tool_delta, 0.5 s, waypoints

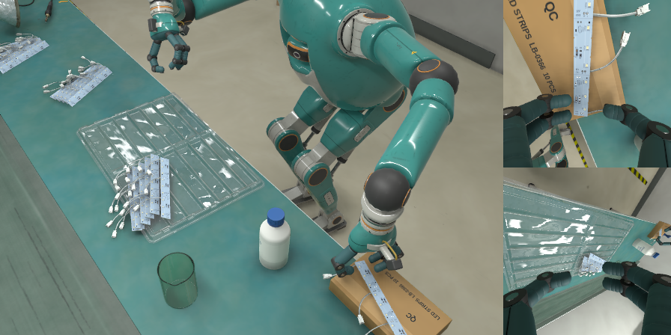R -220 701 1069, 10 74 -67, 77 -49 -42, 39, tips 0 -29 129, 12 27 131, -12 27 131. L 221 809 525, -1 100 -1, -96 -1 -30, 39, tips 0 29 129, 12 -27 130, -12 -27 130. Camera 861, 0 70 71, 100 0 0

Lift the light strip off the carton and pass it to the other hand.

R500500500500500500499t500500500i500500500m500500500 L508489504500500499495t500496500i500504500m500504500
